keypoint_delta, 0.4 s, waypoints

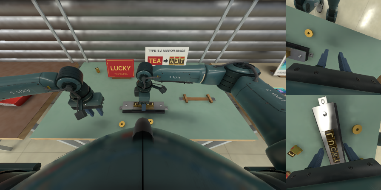R 4 435 297, -2 100 -1, 0 -1 -100, 64. L -217 401 218, 1 100 -1, -100 0 -9, 32. Base. Head 0 51. Camera 485, 0 77 63, 100 0 0

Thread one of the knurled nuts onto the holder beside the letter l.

R510480459469499478531501526 L499500499 B500500500 E499499
